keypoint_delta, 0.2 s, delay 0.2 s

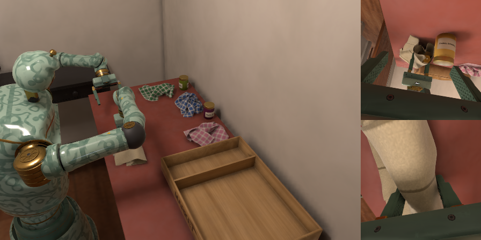R -237 872 1048, 1 100 0, 93 -1 36, 52. L -349 795 1236, 34 64 -69, 90 -1 44, 110. Base. Camera 906, 0 60 80, 100 1 0

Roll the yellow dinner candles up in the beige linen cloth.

R510510504506500502493501497 B500500500
